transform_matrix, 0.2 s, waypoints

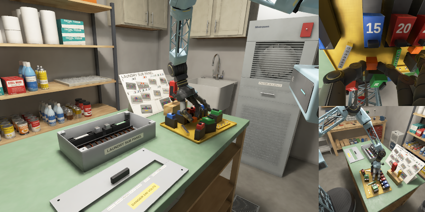R 551 -266 69, -39 0 -92, -33 -93 14, 21, tips 0 -24 175, 30 108 169, 0 21 178, -30 108 169. Camera 252 626 424, 47 -82 -31, -86 -50 1
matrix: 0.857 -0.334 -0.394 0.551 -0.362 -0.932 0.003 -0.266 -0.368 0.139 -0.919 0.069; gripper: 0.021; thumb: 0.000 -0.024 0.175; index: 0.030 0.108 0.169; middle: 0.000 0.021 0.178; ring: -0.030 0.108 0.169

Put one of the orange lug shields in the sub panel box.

matrix: 0.856 -0.333 -0.396 0.551 -0.361 -0.932 0.004 -0.266 -0.371 0.140 -0.918 0.076; gripper: 0.006; thumb: 0.000 -0.011 0.171; index: 0.030 0.100 0.174; middle: 0.000 0.001 0.171; ring: -0.030 0.100 0.174
